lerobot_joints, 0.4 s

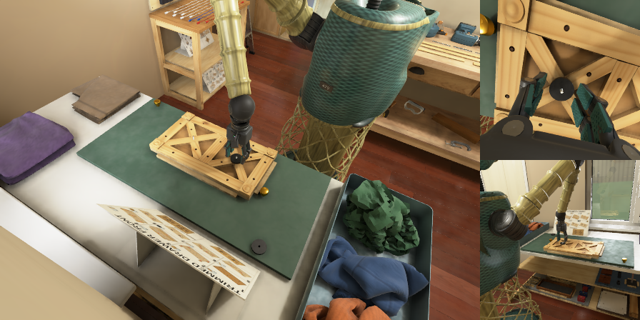R joints 132 16 29 120 -61 -36 52, 616 -90 89, 0 0 -100, 24 -97 0, 57. Torso joints 614. Base. Camera 1118 338 825, -50 -41 -76, -69 72 7
{"j1.pos": 132.2, "j2.pos": 16.0, "j3.pos": 28.7, "j4.pos": 119.9, "j5.pos": -61.5, "j6.pos": -36.1, "j7.pos": 51.9, "grip.pos": 51, "t1.pos": 614.3, "forward.pos": 0.0, "left.pos": 0.0, "turn_left.pos": 0.0}

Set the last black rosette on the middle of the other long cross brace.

{"j1.pos": 128.0, "j2.pos": 14.5, "j3.pos": 36.6, "j4.pos": 112.3, "j5.pos": -59.3, "j6.pos": -43.9, "j7.pos": 36.8, "grip.pos": 51, "t1.pos": 614.0, "forward.pos": 0.0, "left.pos": 0.0, "turn_left.pos": 0.0}
